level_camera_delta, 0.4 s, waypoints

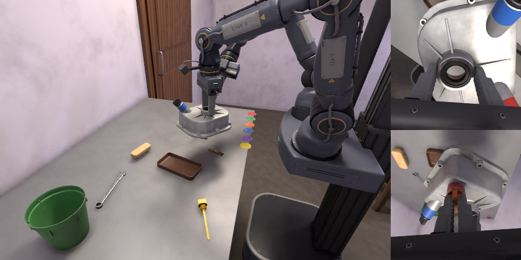R 77 273 777, -38 77 -52, 90 17 -40, 5. L 43 299 665, 0 100 -1, -31 1 95, 49. Camera 532, 0 50 86, 100 1 0

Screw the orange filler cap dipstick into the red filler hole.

R501500499461579445495 L500498500501500500490
